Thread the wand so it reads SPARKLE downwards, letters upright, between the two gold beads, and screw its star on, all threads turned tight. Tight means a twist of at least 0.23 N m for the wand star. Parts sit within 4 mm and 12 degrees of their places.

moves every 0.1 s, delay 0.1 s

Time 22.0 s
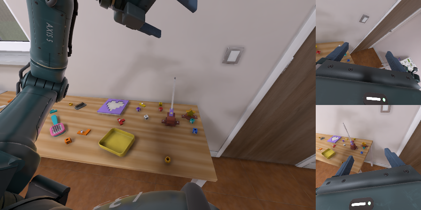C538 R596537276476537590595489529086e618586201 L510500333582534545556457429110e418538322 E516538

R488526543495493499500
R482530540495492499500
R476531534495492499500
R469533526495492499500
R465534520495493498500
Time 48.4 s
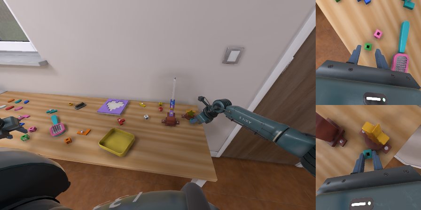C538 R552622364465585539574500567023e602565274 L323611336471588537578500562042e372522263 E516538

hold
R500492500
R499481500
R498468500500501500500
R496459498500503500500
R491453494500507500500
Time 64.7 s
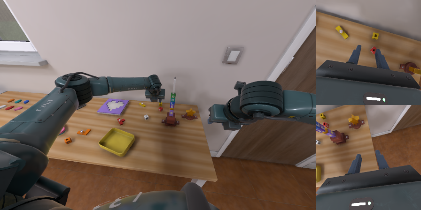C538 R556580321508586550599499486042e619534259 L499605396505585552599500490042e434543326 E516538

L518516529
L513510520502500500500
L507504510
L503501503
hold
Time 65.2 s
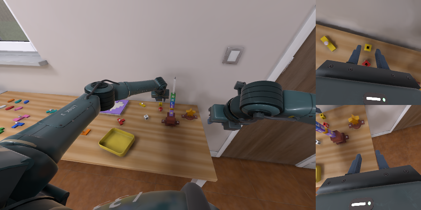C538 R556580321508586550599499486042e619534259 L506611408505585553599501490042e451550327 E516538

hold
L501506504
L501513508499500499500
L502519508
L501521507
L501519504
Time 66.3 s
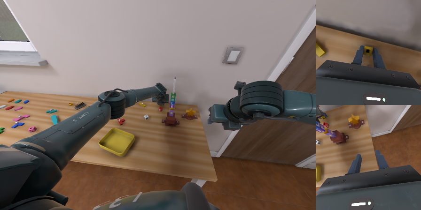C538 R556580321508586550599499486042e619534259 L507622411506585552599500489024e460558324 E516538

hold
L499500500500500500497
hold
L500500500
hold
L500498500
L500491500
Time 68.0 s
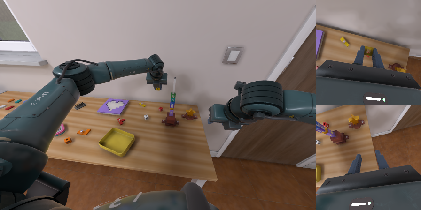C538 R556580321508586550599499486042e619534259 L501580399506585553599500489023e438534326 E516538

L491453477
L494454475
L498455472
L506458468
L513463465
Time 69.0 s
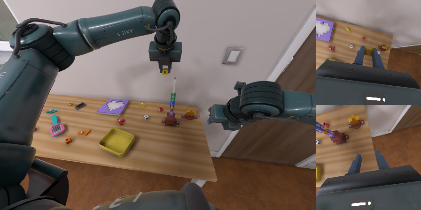C538 R556580321508586550599499486042e620534259 L511543364507585552599499487023e434513321 E516538

L517499485
L508500493
hold
L500500500
hold
L501500501
L504501508
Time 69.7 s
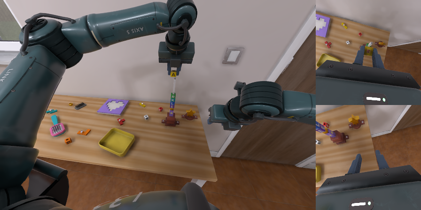C538 R556580321508586550599499486042e619535259 L517542359507585552599499487023e441511320 E516538

L507503515500501501500
L508506517
L507508515
L504510510
L502513504
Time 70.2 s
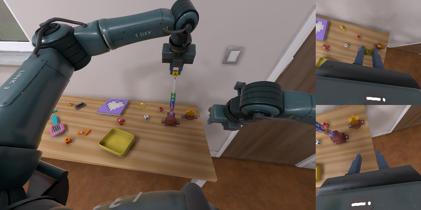C538 R556580321508586550599499486042e619535259 L520545366507585552599500486023e445513321 E516538

L500514500500500500500
L500516499
L500524500
L500532500
L500535500
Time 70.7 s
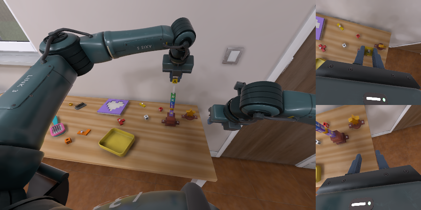C538 R556580321508586550599499486042e619534259 L521555366507585552599500486023e445517323 E516538

L500532500
L500525500
L500517500
L500508499
hold
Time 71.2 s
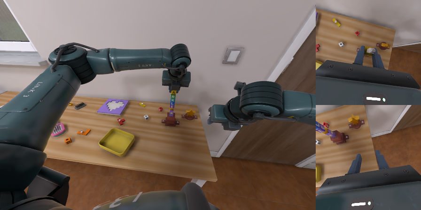C538 R556580321508586550599499486042e619535259 L521569366507585552599500486023e444524325 E516538

L500500500
hold
L500500500500500500508
hold
hold
hold
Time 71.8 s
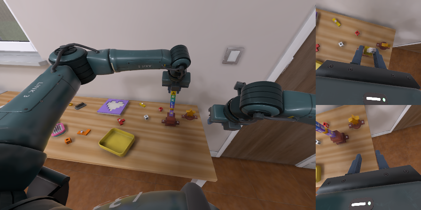C538 R556580321508586550599499486042e619535259 L521569366507585552599500486031e443524325 E516538

L500500499500500500511
L499500491
L497499481
L492496470500499500500e490491497
L485492463499497500500e486487495
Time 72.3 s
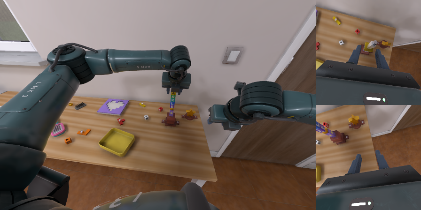C538 R556580321508586550599499486042e619534259 L520569362507585552599500486042e442524325 E516538

L474484463498493500500
L463479468497489500500
L455482473497488500500
L451489476497488500500
L449501483497489500500
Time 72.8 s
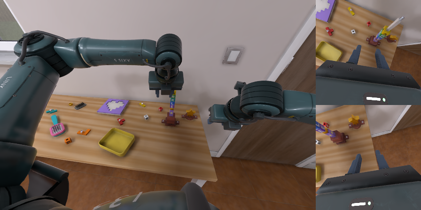C538 R556580321508586550599499486042e619534259 L504561344500587550600500500042e430517321 E516538

L447512489497490500500
L447520493497491501500
L448523494497491500500
L449524495498492500500e456518477
L449524495498493500500e457517472
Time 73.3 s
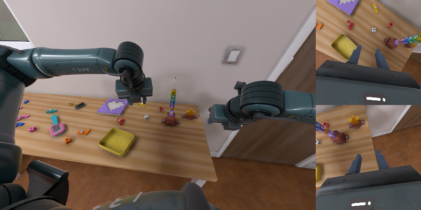C538 R556580321508586550599499486042e619534259 L476568338492589545598500518042e406524314 E516538

L449524495498493500500
L449524495498492500500
L449524495498492500500
L450524495498492500500
L450523494499492500500
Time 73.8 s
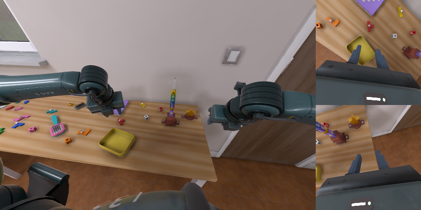C538 R556580321508586550599499486042e620535259 L449581336487590541595500531042e384535296 E516538

L449524494499493500500
L449524495498493500500
L449524495498492499500
L450523495498492499500e489513454
L450523494499493500500e494512459
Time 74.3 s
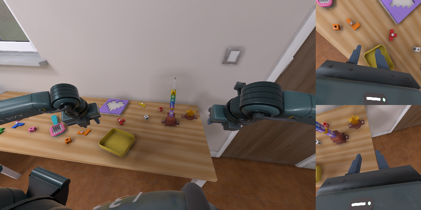C538 R556580321508586550599499486042e620535259 L422594333483592536590500544042e371544270 E516538

L450524495499493500500e496510462
L450524494499492499500
L452522495499492499500
L456520495499494500500
L467515497499495500500
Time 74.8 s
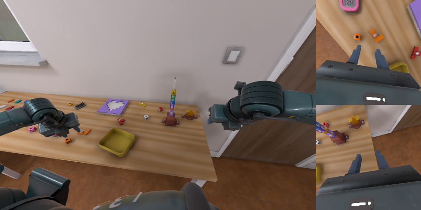C538 R556580321508586550599499486042e620534259 L395607331479593531583499556042e368548250 E516538

L478510497
L490505499500498500500
L497502500500499500500
L500500500
hold
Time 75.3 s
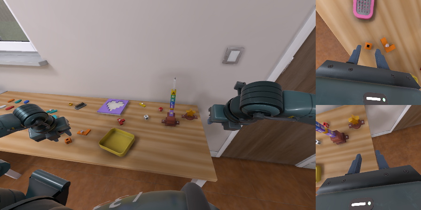C538 R556580321508586550599499486042e619534259 L384611330478593529579500561042e368548246 E516538

L500501500
L499507503
L497514505
L496519505499501500500e500503508
L497521504
L499519503
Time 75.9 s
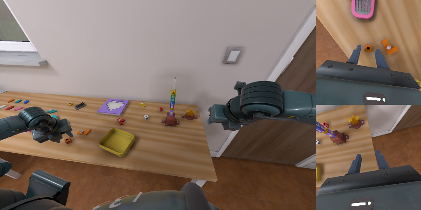C538 R556580321508586550599499486042e619534259 L383617331478593528580500560042e368548249 E516538

R500500500 L500515501500500500479
L500508500
hold
hold
L500500500500500500496
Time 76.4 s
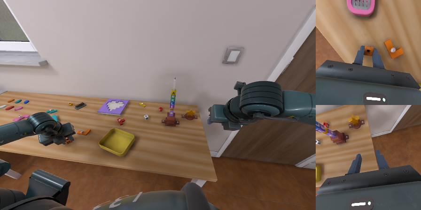C538 R556580321508586550599499486042e619534259 L383623332478593528580500560023e368548251 E516538

hold
hold
L500491500
L501480500
L506466501500501500500
L513458503500502500500
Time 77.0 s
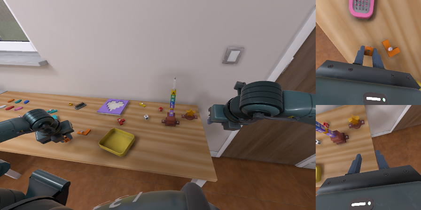C538 R556580321508586550599499486042e619534259 L383617332478593528580500560023e368548250 E516538

L527461506500505500500
L540468509500507500500e500501519
L547473511500508500500
L549475511500508500500
L550477510500508500500
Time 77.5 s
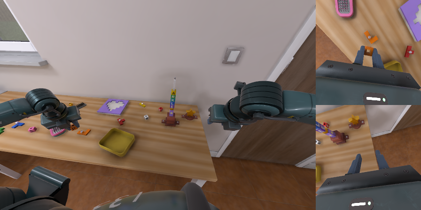C538 R556580321508586550599499486042e619534259 L402599336482593531586500551023e369547256 E516538

L550477510500508499500
L550476511500508499500
L549476511500508500500
L550476511500509500500
L549476510500509499500
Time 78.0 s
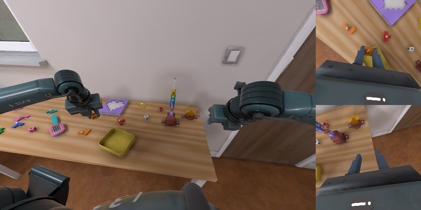C538 R556580321508586550599499486042e619534259 L429586341486593533593501537023e374541279 E516538

L549476510500508499500e525482541
L550476510500508500500e529477540
L549476511500508500500
L549476510500509500500
L550476510500509500500
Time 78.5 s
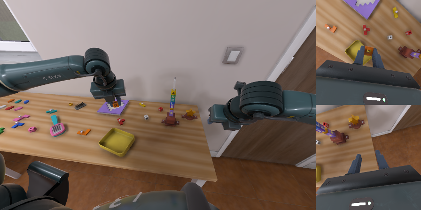C538 R556580321508586550599499486042e619534259 L455573346492593535598500522023e388531301 E516538

L550476510500508499500
L550476510500508499500
L549476510501508500500
L549476510501509500500e542481517
L549476510500509499500
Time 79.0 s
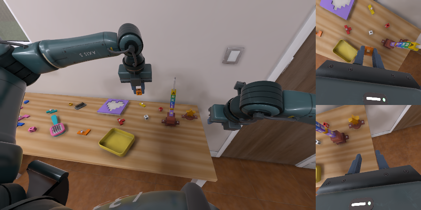C538 R556580321508586550599499486042e619534259 L482559351497593536600501506023e410522315 E516538

L550476510500508499500
L549476510500508500500
L547477509501508500500
L543479509501508500500
L532484507501506499500
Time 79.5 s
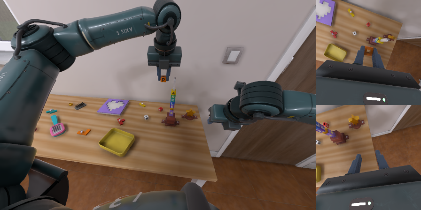C538 R556580321508586550599499486042e619534259 L509547356503594535600501491023e434514321 E516538

L521490504500503499500
L510495502
L503498501500501500500
hold
hold
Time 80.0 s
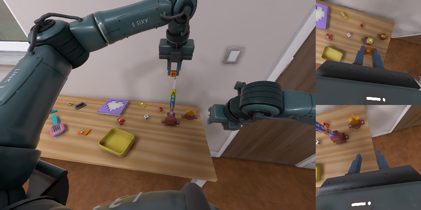C538 R556580321508586550599499486042e619534259 L517543358505594535599500486023e444511321 E516538

L503502507
L507503514501500501500
L509505518501500502500
L508506517
L505509511
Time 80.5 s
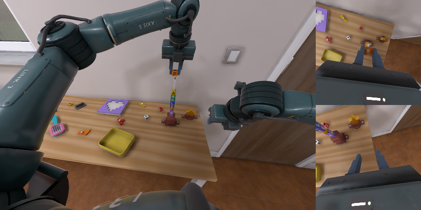C538 R556580321508586550599499486042e619534259 L519544364503593536599502486023e449512321 E516538

L502511504
L500513501
L500514500
L500518500
L500522500
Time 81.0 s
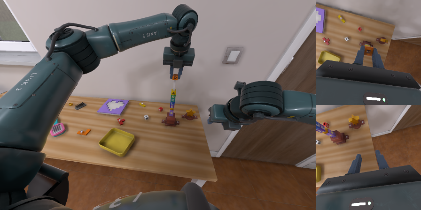C538 R556580321508586550599499486042e619534259 L521551366504593536599502486023e450515322 E516538

L500525500
L500526500
L500521500
L500515500
L500507499
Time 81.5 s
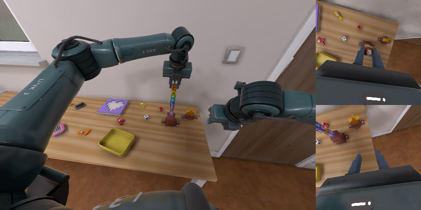C538 R556580321508586550599499486042e619534259 L520563366503593536599502486023e448521324 E516538

hold
L500500500
hold
L500500500500500500510
L500500500500500500508
hold
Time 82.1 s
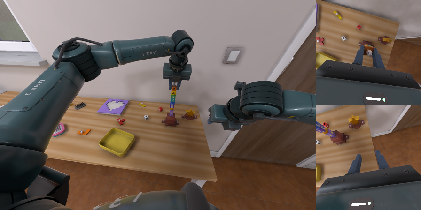C538 R556580321508586550599499486042e619534259 L520564366504593536599502486029e448522324 E516538

hold
L500500499500500500511
L499500491
L497500481
L491500470500499500500e485494498
L484502462500498500500e478493497
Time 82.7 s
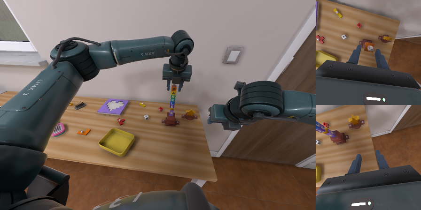C538 R556580321508586550599499486042e619534259 L520564362504593536599502486042e446521324 E516538

L472506462501497500500e469496496
L462509466502495500500
L456511470501494500500
L453511472501495500500
L450512476501495500500
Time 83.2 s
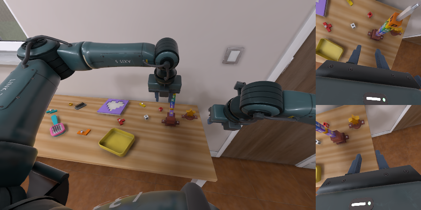C538 R556580321508586550599499486042e619534259 L504568343502592539600501493042e429520322 E516538

L448512481502495500500
L447513488501495500500
L446513494501495501500
L446513500501496501500e451514468
L445513503501496500500
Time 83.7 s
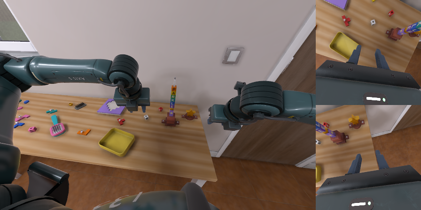C538 R556580321508586550599499486042e620534259 L476574335498591542600501502042e403527312 E516538

L446512504501496500500
L446513505501496501500
L446513505501497501500
L445513505501497500500
L446512504501496500500
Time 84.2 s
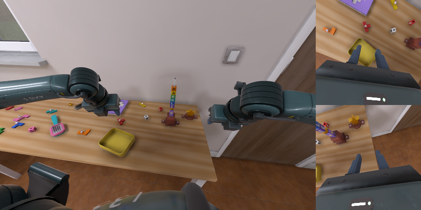C538 R556580321508586550599499486042e619534259 L447581337496590543600501508042e379537289 E516538

L446512504501496501500
L446513505502497501500
L446513505502497500500e491515454
L446513504501496500500e495514461
L447512504501496501500e497511466
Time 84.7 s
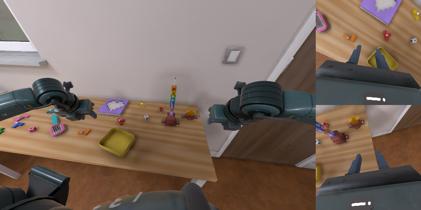C538 R556580321508586550599499486042e619534259 L418588340493589545599500514042e369546262 E516538

L446513504501496501500e499509470
L446513505502496500500
L446512505502496500500
L446513504501497501500
L446512504501497501500e501504489
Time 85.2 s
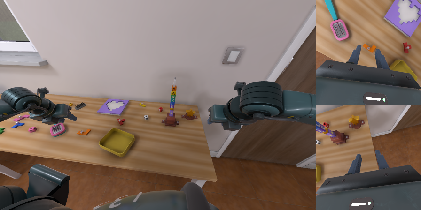C538 R556580321508586550599499486042e620535259 L389595343490588547598500522042e369551247 E516538

L446512504501496501500e501506494
L446512504502496500500
L447512504502497500500
L447513504501497501500
L447512505501496501500e499500512
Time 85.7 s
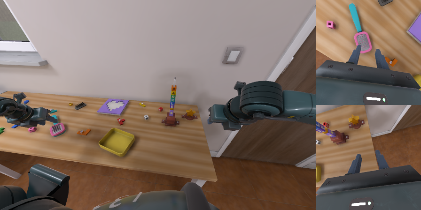C538 R556580321508586550599499486042e619534259 L359602345487586548596500527042e369551244 E516538

L446512505501496501500e500503513
L447512505502496501500e500502517
L450511504502497501500e500500520
L454510504501497501500e501499523
L464507504e501497523
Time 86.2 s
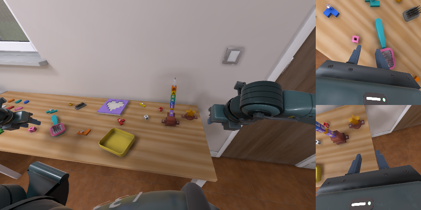C538 R556580321508586550599499486042e619534259 L331609348482585549594500534042e369552253 E516538

L477504503501498500500
L489502502
hold
hold
hold
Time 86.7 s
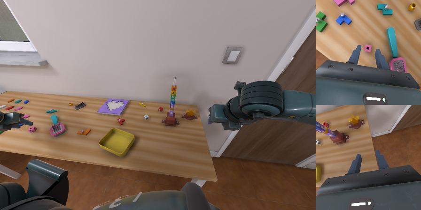C538 R556580321508586550599499486042e619534259 L320611349481585550593500536042e369551260 E516538

L499507503
L498514507
L498519508
L499521506500501501500
L499519503
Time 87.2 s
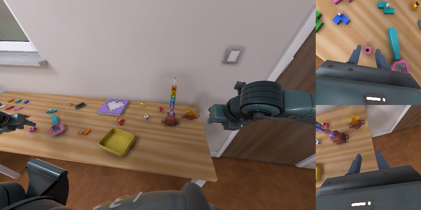C538 R556580321508586550599499486042e619534259 L319617352481585550593500536042e370549265 E516538

L499514501500500500479
L500508500e501494508
hold
L500501500499501500500
hold
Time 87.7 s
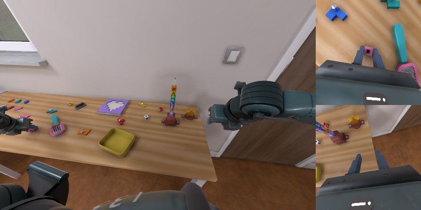C538 R556580321508586550599499486042e619534259 L319623352481585550593500536023e371547270 E516538

L500500500
L500500500500500500497
hold
hold
L501491500
L502480500
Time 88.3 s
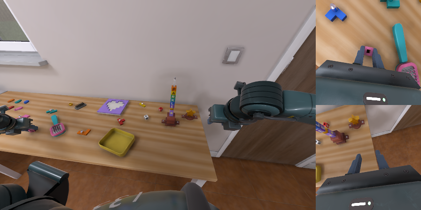C538 R556580321508586550599499486042e619534259 L319623352481585549594500535023e371547271 E516538

L507468500500502500500
L516460502500505500500
L531464503500509500500
L545473505500513500500
L553479506500516500500
